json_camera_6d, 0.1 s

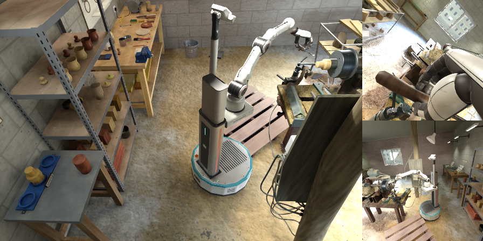R 1079 -651 1967, 32 72 62, 95 -27 -16, 26, tips 20 38 176, 31 85 177, 6 86 177, -17 82 173, -39 84 155. Base. Camera 1387, -5 -69 -72
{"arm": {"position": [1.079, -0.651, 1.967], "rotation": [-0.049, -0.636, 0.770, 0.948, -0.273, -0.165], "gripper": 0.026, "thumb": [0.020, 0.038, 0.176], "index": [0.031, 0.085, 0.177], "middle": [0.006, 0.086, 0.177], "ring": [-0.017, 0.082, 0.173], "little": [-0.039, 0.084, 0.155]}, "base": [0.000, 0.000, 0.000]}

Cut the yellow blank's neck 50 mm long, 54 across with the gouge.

{"arm": {"position": [1.044, -0.626, 1.934], "rotation": [-0.037, -0.629, 0.776, 0.969, -0.211, -0.125], "gripper": 0.011, "thumb": [0.018, 0.066, 0.168], "index": [0.030, 0.072, 0.173], "middle": [0.006, 0.077, 0.174], "ring": [-0.017, 0.077, 0.171], "little": [-0.039, 0.084, 0.155]}, "base": [0.000, 0.000, 0.000]}
